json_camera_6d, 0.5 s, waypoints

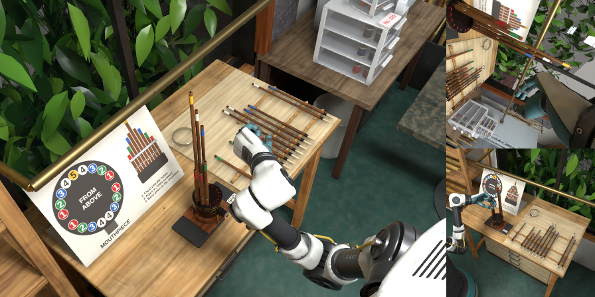R 94 -29 1027, 45 -43 78, -89 -32 34, 14, tips 15 32 124, 23 61 125, 7 61 126, -10 40 66, -22 39 59. Base. Camera 1136, 0 -65 -76
{"arm": {"position": [0.094, -0.029, 1.027], "rotation": [-0.101, 0.844, 0.527, -0.885, -0.318, 0.339], "gripper": 0.014, "thumb": [0.015, 0.032, 0.124], "index": [0.023, 0.061, 0.125], "middle": [0.007, 0.061, 0.126], "ring": [-0.010, 0.040, 0.066], "little": [-0.022, 0.039, 0.059]}, "base": [0.000, 0.000, 0.000]}

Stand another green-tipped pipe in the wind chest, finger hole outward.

{"arm": {"position": [0.095, -0.029, 1.026], "rotation": [-0.101, 0.844, 0.527, -0.885, -0.318, 0.339], "gripper": 0.014, "thumb": [0.015, 0.032, 0.124], "index": [0.023, 0.061, 0.125], "middle": [0.007, 0.062, 0.125], "ring": [-0.010, 0.040, 0.066], "little": [-0.021, 0.039, 0.059]}, "base": [-0.047, -0.053, 0.002]}
